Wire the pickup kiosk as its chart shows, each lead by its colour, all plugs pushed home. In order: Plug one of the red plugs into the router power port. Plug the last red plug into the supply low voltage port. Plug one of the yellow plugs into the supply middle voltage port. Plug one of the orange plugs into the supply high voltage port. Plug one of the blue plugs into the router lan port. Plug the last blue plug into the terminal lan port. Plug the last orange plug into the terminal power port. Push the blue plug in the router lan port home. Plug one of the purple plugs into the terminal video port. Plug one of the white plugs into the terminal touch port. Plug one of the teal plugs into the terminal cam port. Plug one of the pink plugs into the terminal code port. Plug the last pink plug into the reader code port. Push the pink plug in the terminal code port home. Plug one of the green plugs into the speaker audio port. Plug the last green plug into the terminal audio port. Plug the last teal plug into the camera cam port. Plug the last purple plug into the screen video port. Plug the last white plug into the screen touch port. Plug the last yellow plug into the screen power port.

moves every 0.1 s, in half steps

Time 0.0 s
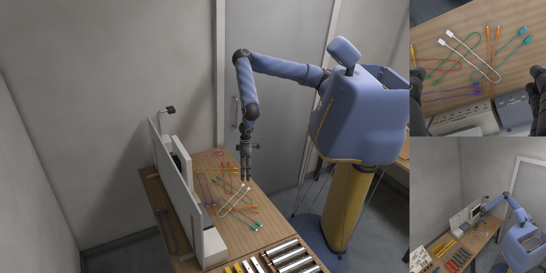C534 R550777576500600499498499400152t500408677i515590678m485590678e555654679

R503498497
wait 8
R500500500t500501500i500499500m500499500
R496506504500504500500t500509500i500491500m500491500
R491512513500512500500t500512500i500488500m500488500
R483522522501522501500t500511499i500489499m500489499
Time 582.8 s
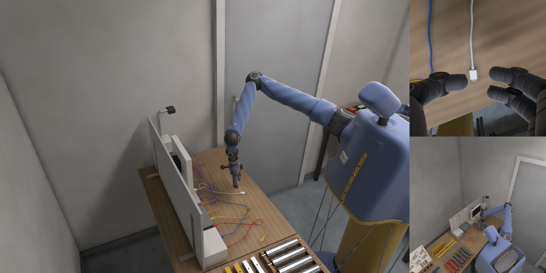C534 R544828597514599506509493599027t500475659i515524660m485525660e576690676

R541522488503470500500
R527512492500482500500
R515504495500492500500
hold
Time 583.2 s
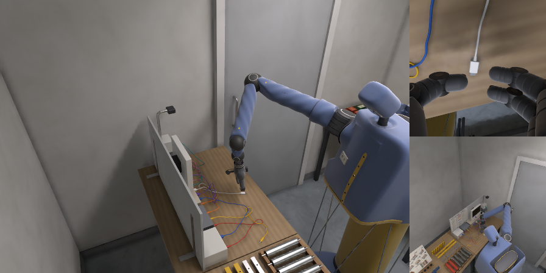C534 R550832596513599509493492599027t500475659i515524660m485525660e574691674

hold
hold
R503508497i500499500m500499500
R501522499e499532507
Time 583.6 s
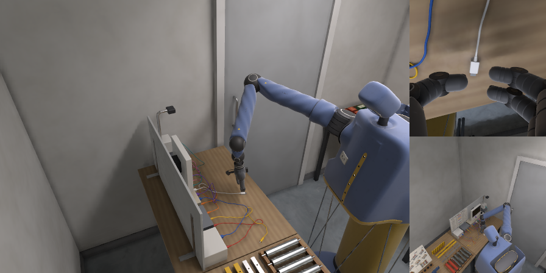C534 R550834595513599509493492599027t500475659i515524660m485524660e574691674

R501540499e496552507
R503552500500498500500e493552502
R503556500
R501552499e494548500
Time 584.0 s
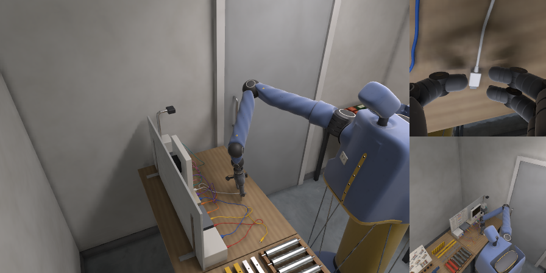C534 R550844596513599509492492599027t500475659i515524660m485524660e572701673

R503536497e500550506
R503522500e505538510
Re505518507
hold
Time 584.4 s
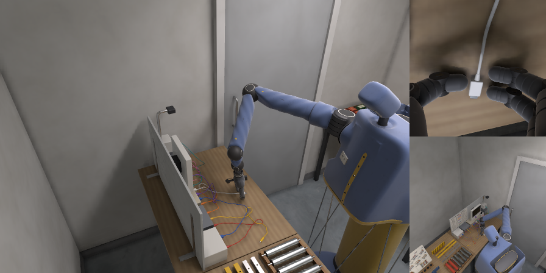C534 R550849596513599509492492599026t500475659i515524660m485524660e572708674

hold
hold
R501502499t500504500i500495500m500495500
R501504499
R503504500t500504500i500495500m500495500
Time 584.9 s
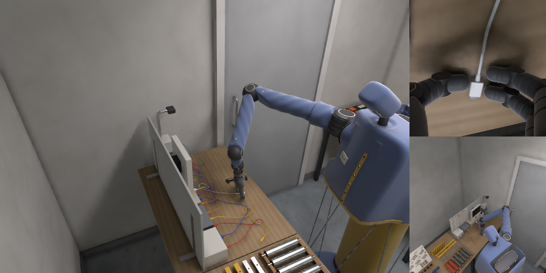C534 R550850596513599509492492599019t500478658i515520660m485520660e572708674

Ri500495500m500495499
Rt500502501m500495500
Rt500503501i500496501m500495500
Rt500498501i500496501m500500499
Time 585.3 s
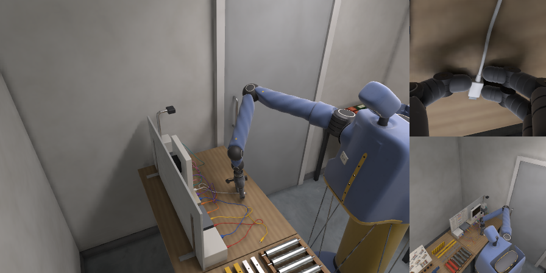C534 R550850596512599509492492599012t500480658i515515660m485516661e572708675

Ri500496501m500501500
Ri500496501
Ri500496501
Ri500496501
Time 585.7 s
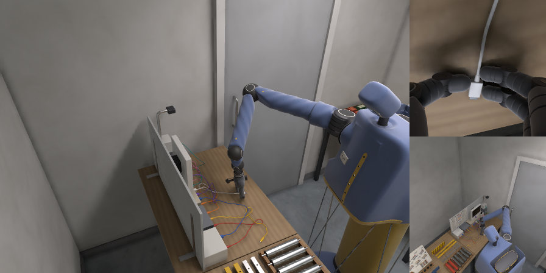C534 R550850596512599509492492599012t500479658i515511659m485517661e572708675

Ri500496501
Ri500496501
Ri500496501
Rt500501501i500501501m500499500
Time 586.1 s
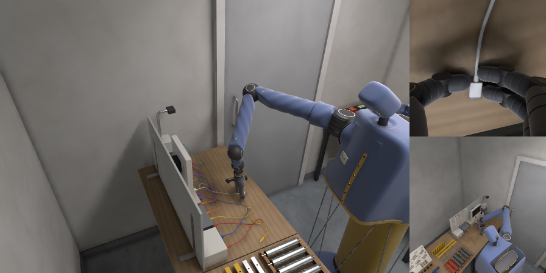C534 R550850596512599509492492599012t500479658i515508659m485517661e572708675

Rt500507498i500496498m500494497
Rt500514494i500491495m500489494
Rt500518491i500487493m500485492
hold
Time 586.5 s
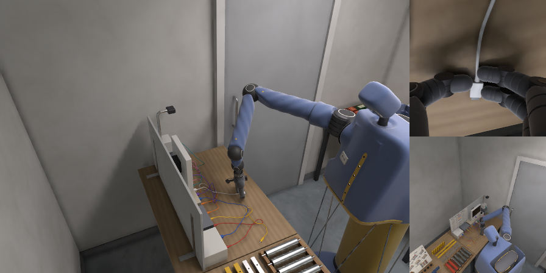C534 R550850596512599509492492599008t500481658i515508659m485516660e572708675

Ri500487493
hold
Rm500485493
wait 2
R503488500
R500468500
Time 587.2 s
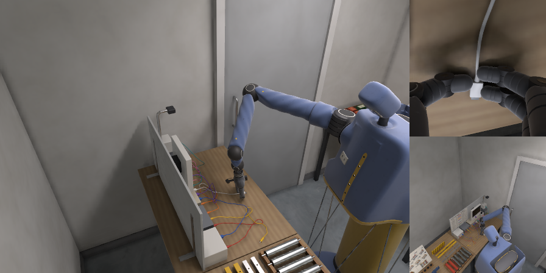C534 R550850596513599509492492599008t500481658i515508659m485515660e572708675

R497442500500514500500t500515492i500488494m500487494
R497422500501534499500t500513494i500490496m500489495
R493420502501546499500t500514493i500489495m500488494
R485426505501552499500t500516491i500487493m500486493
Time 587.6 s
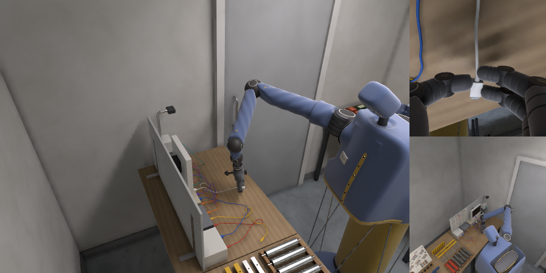C534 R549835596514599506513492599008t500482659i515508660m485515661e577702680

R478438509501556499500t500517490i500486492m500484492e525480526
R469444513501556499500t500518489i500485491e522482520
R462454514501556499500m500484491e521490522
R457462517500558500500e521498519
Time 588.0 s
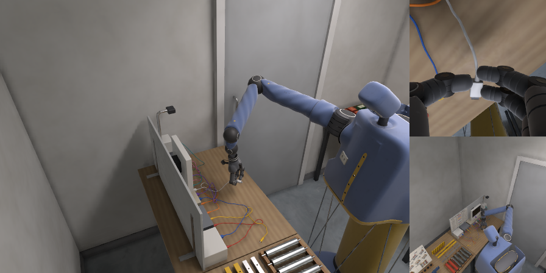C534 R542823599516599500552492585007t500482659i515508660m485515661e582699684

R455470519500560500500e521504522
R454476520500560500500e516506515
R453480519500560500500
R454480517500558500500
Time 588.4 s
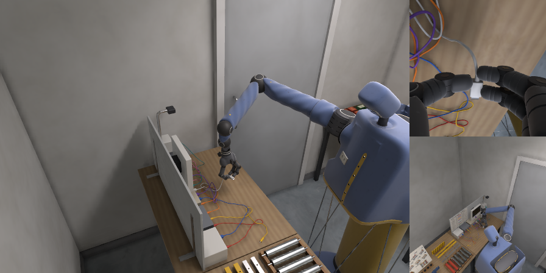C534 R532819603515599493584491554007t500482659i515508660m485515661e586699688

R454480517500558500500
R455482519500560500500
R455482519499560501500e513508512
R455480519499560501500e513504512
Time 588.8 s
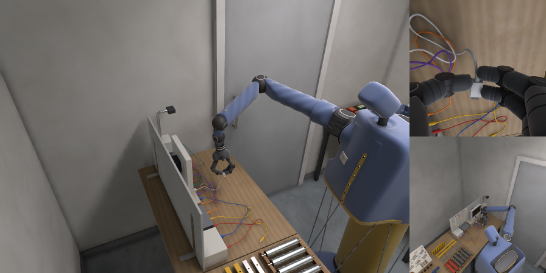C534 R522815608511598486599491512007t500482659i515508660m485515661e589700691

R454478517500560503500e510504509
R454480517501560501500e506506505
R453480519500560500500e504506504
R453480519499558501500
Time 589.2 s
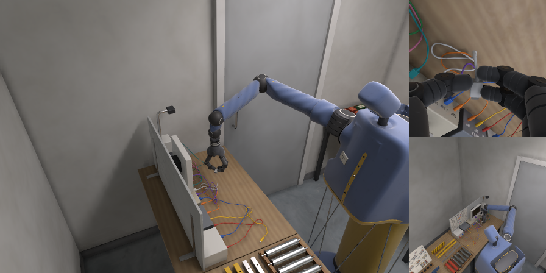C534 R511811612504598483594491468007t500482659i515508660m485515661e590701693

R450480519500558503500
R448480518500558503500
R444482514499556501500
R440486510500554500500
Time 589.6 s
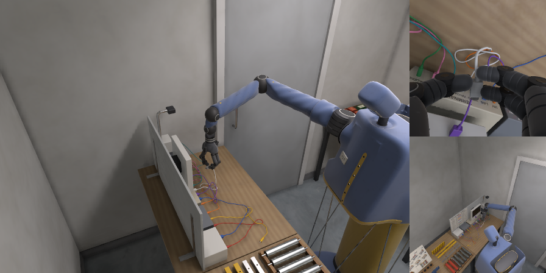C534 R501808616497598482576491435007t500482659i515507660m485515661e590702693

R432490503501552501500e468498470
R426494492500550503500e463500466
R423500481500536503500e451502452
R423508475501520501500
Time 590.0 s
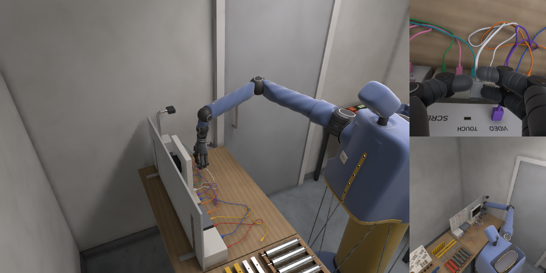C534 R485807616491598484546490412007t500482659i515507660m485515661e582702685

R437508474
R458504481
R483500489i500486492m500484492
R498496496500500503500t500515492i500489494m500487494
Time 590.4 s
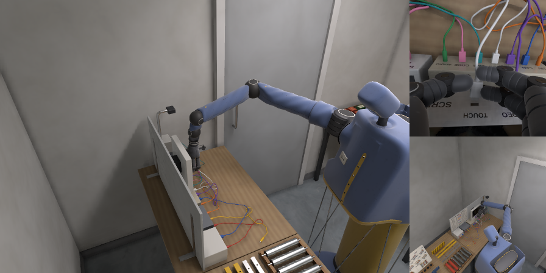C534 R472810612490598485542491410007t500482659i515507660m485515661e575702677

Rt500514492
R501496499
hold
R498498496501498499500
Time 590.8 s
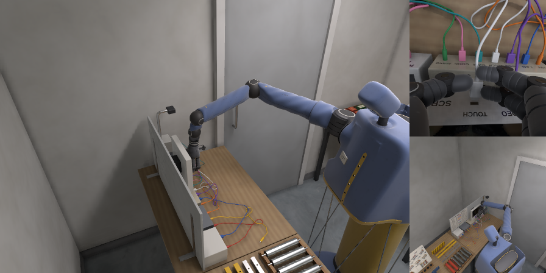C534 R472810612489598485542491409007t500482659i515507661m485515661e575702677

R496498496501496499500
R493498493501496499500
R491498495501496499500
R493498493
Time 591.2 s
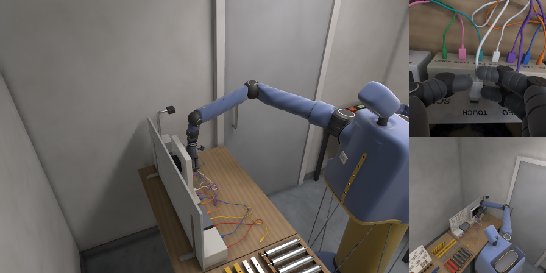C534 R470810611491599486544491411007t500482659i515507661m485515661e573702675

R493500493
R491498495
R491496495
R493496493t500516491i500488493m500486493
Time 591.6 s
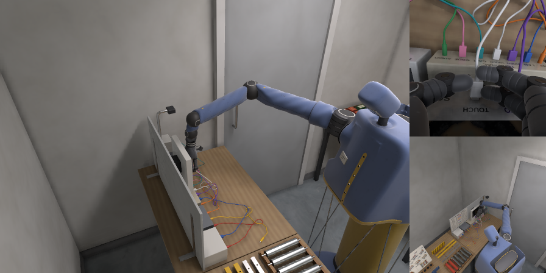C534 R469810610491599486544491411007t500482659i515507661m485515661e571702673

R491494492t500517490i500487492m500484492
R488494492t500519489i500485491m500483491
R485494489
R484494488501500501500
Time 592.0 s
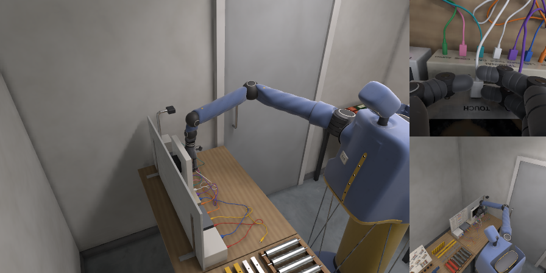C534 R468810610492599486544491411006t500482659i515507661m485515661e570702672

R483496489
hold
R501496499
hold
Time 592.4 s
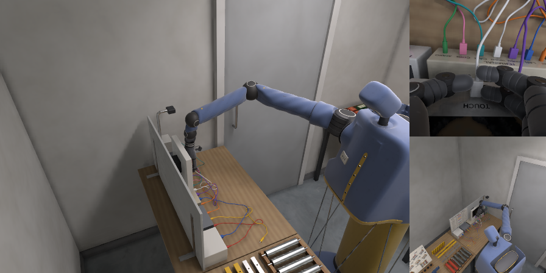C534 R467810610491599486544492411006t500482660i515507661m485515661e570702671

R501498499
R500496494
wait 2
R501496496t500518489i500486491
R503496497t500511493i500494494m500490494
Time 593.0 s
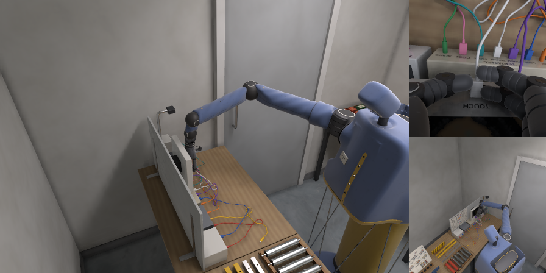C534 R467810610491599486544492411006t500482659i515507661m485515661e570702672

Rt500500498i500508498m500501498
Rt500494500i500515499m500507499
Rt500493501i500515500m500507500
Rt500494501i500510501m500506500
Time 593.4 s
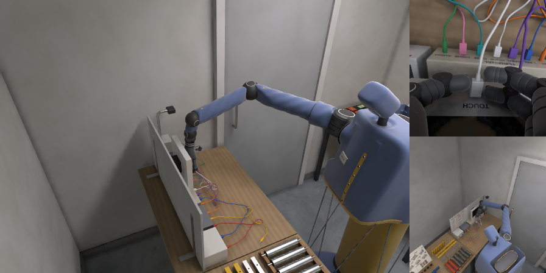C534 R467810610491599486544492411017t500479659i515517659m485519660e570702672

Rt500498499i500503500m500502500
R504494498t500500499
R513480501
R528468504
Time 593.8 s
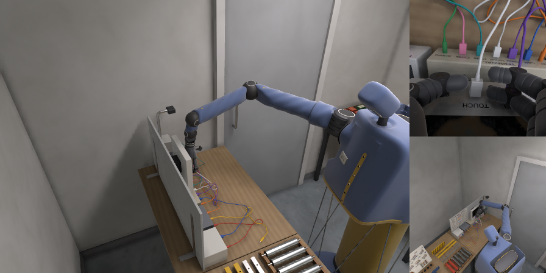C534 R468809610491599486544492411025t500476658i515523660m485523660e571702672

R567470516500498500500
R603480527
R623490529500496497500e573502578
R627498522500492497500e571506571
